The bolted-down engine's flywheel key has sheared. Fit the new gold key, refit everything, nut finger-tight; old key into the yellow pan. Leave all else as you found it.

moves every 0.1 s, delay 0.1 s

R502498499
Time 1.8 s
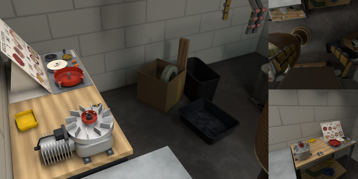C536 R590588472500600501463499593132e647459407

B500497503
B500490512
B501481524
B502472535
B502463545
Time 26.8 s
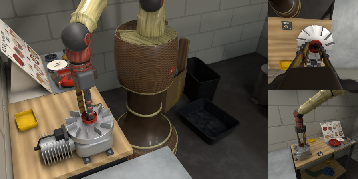C536 R455644414500600500560500420035e487535507

R497498500499467500500
R498498501499488500500
hold
hold
R499499502499500499510
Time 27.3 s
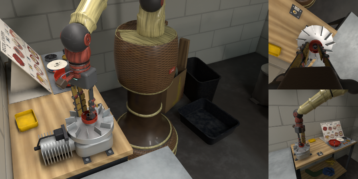C536 R454644414500600500586501450035e487535506

R499499502499500499506
hold
hold
R500497501
R500495501
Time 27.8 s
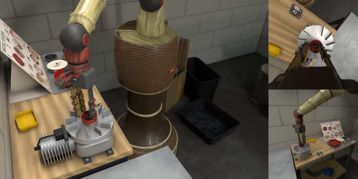C536 R454644414500600500587500450041e487535506

R500492501
R501490502500514500500
R502490504500536501500
R503493504501549501500
R504496504500553500500
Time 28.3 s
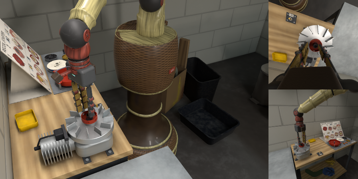C536 R455641414500600500564500423041e487534507

R504499503500554500500
R504499502500554500500
R504498501501553500500
R504498501501553500500
R504498500500553501500
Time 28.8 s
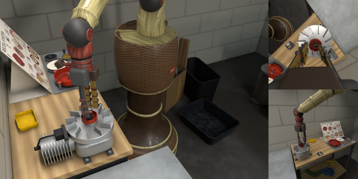C536 R457641415500600500470500405041e488533508

R503498499500553501500
R503498499500553500500
R502498498500554500500
R501498497500554500500
R500498497500553500500
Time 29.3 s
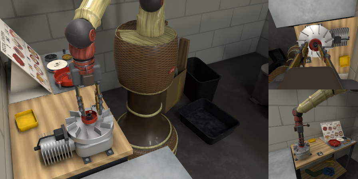C536 R458641413500600500403500475041e489533507

R499499498500553500500
R498498498500554500500
R498498498500554500500
R497498498500553500500
R496498499501553500500
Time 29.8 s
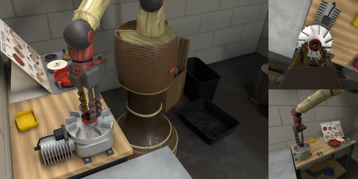C536 R458641411500600500427501568041e489535505

R496498500501553500500
R496499501500553501500
R496498502500553501500
R496497503500554500500
R496498503500554500500
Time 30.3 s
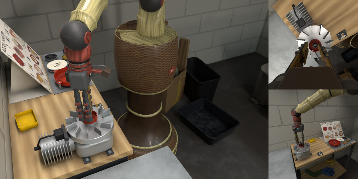C536 R456641410500600500518500598041e488537505

R497498503500553501500
R498499504500553501500
R499500504500539500500
R499502503500518500500
R499504502
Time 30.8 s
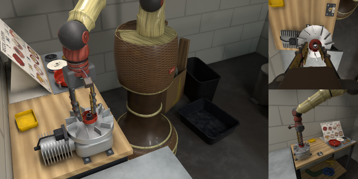C536 R454641411500600500586500551041e487536505

R500505502
R500503502
hold
R500498501
hold
R500498502500500500492
R500498502
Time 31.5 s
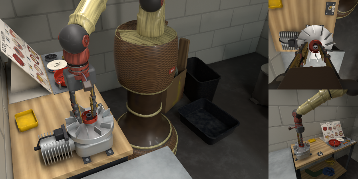C536 R454644411500600500587500550041e487537505

hold
hold
hold
hold
hold
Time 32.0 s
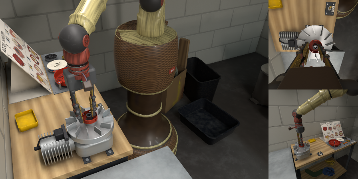C536 R454644412500600500587500550036e487537505

R501498500500486500500
R502498499499464499507
R503498499499450499500
R503498499500447499500
R504498500500447499500
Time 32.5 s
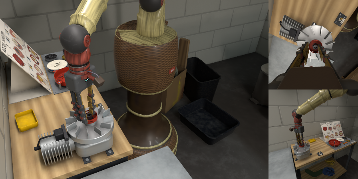C536 R455644411500600500548500588036e487537504

R504498501500447499500
R504498502499446499500
R504498503500446499500
R504498503500447499500
R504498504500447500500
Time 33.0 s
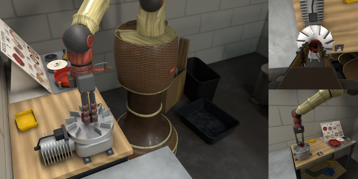C536 R457644411500600500451500587036e488537504

R503498505500447500500
R503498506500446499500
R502498506500446499500
R501498506500447500500
R500499507500447500500
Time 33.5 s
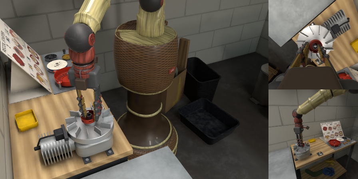C536 R458644412501600499400501506036e489535506

R499498507500446500500
R498499506500446500500
R498499506501447500500
R497498505500447500500
R496499505500446500500
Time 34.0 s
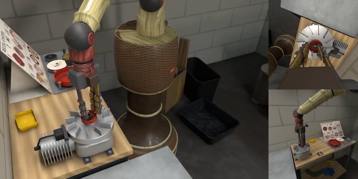C536 R457644414501600500441500419036e489534507

R496499504500446500500
R496498503500447500500
R495498502499447500500
R495498501499446500500
R496498500499446500500
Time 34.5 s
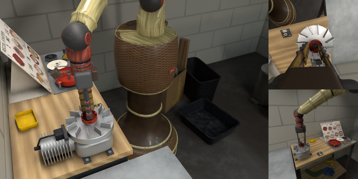C536 R455644415501600500537500407036e488535507

R496498499499447500500
R497498500499461500500
R498498501499482501500
hold
R499499502500500500500
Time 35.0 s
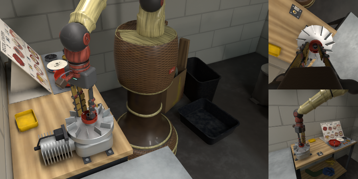C536 R454644414500600500587500450036e487536506

hold
R499499502500500500510
R499499502500501500505
R499499502500501500500
hold
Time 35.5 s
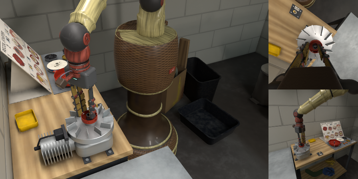C536 R454644414500600500587500450035e487536506

hold
hold
hold
R501495501
R500492501
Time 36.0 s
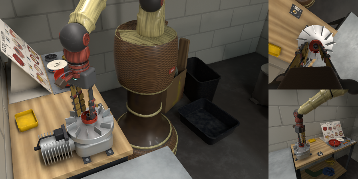C536 R454644414500600500587500450041e487536506

R500490502500514500500
R502492504500536500500
R503494505500549501500
R504497504500553501500
R504498503500553500500
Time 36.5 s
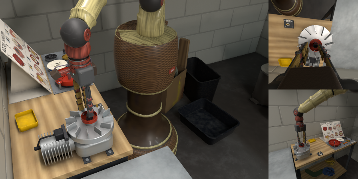C536 R455641415500600500548500412041e488534508

R504498502500553500500
R504498501500554500500
R504498500501554500500
R504498500501553500500
R503498499500553501500
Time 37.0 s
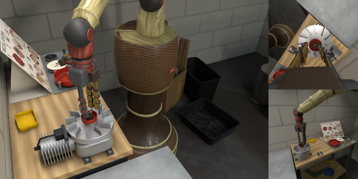C536 R457641414500600500451500413041e489533508

R502498499500553501500
R502498498500554500500
R501498498500554500500
R500499498500553500500
R499498498500553500500
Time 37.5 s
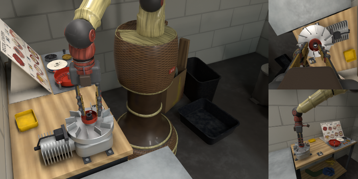C536 R458641413500600500400500495041e489534507

R499498498500553500500
R498498498500553500500
R497499498500554500500
R497498499501554500500
R496498500501553500500
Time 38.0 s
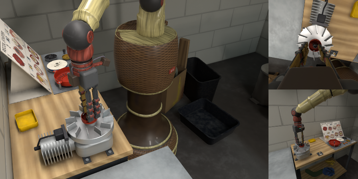C536 R457641411500600500442500582041e489536505

R496498500500553501500
R496498501500553501500
R496498503500553501500
R496498503500554500500
R497498504500554500500
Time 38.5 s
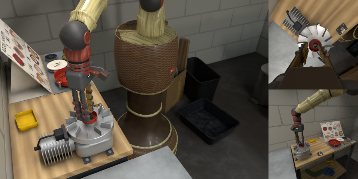C536 R455641411500600500538500593041e488537505

R497498504500553501500
R498499504500539501500
R500501503500518500500
R500504502
R500505501
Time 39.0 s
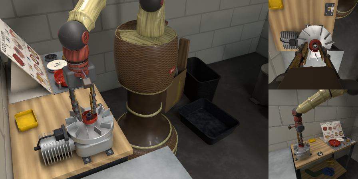C536 R454642412500600500587499549041e487537505

R500503501
R500500502
hold
hold
R500498502499500500492
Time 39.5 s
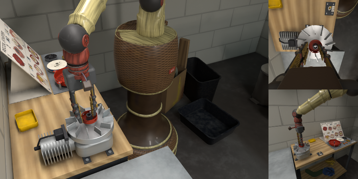C536 R454644411500600500587499550041e487538505

hold
hold
hold
hold
hold
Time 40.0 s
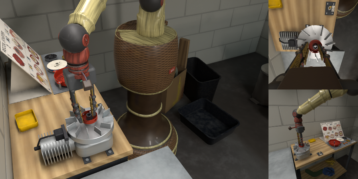C536 R454644412500600500587500550037e487537505

hold
R501498500500486500500
R502498499500464500500
R503498499500450500507
R504498499500447499500
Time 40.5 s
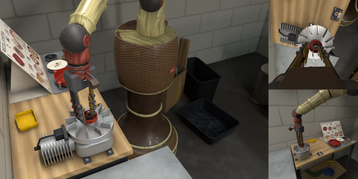C536 R455644411500600500564500576036e487538505

R504498500500447499500
R504498501500447499500
R504498502500446499500
R504498503500446499500
R504498504500447499500
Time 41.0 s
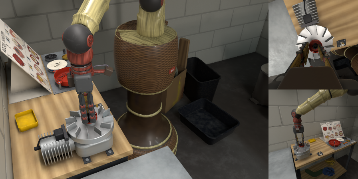C536 R457643410500600500470500595036e488537504

R504498504500447499500
R503498505501446499500
R502498506501446500500
R502498506500447500500
R501498506500447500500
